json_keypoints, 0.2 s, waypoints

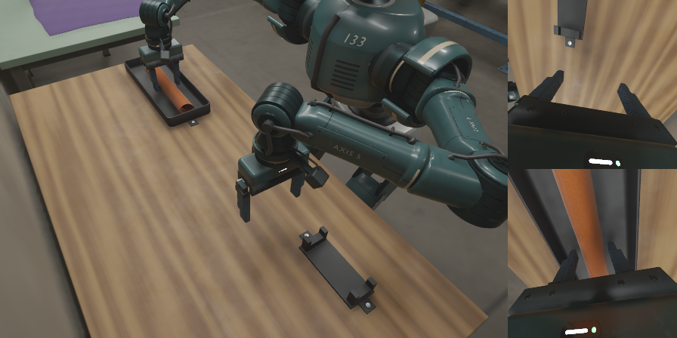R 410 -359 26, 0 -1 -100, 100 2 0, 56. L 439 231 118, -1 0 -100, 100 -1 -1, 100. Base. Camera 695 558 640, -38 -57 -73, -85 53 2
{"right": {"points": [409.9, -357.9, 145.6, 372.5, -359.2, 25.5, 448.1, -357.9, 25.8]}, "left": {"points": [440.2, 230.4, 237.7, 498.9, 230.5, 117.1, 379.0, 231.3, 118.3]}, "base": [0.0, 0.0, 0.000]}

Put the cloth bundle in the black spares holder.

{"right": {"points": [405.5, -357.5, 211.0, 368.2, -358.6, 90.8, 443.8, -357.3, 91.1]}, "left": {"points": [440.8, 230.4, 238.0, 499.0, 230.5, 117.2, 379.2, 231.3, 118.8]}, "base": [-0.3, -0.2, 0.000]}
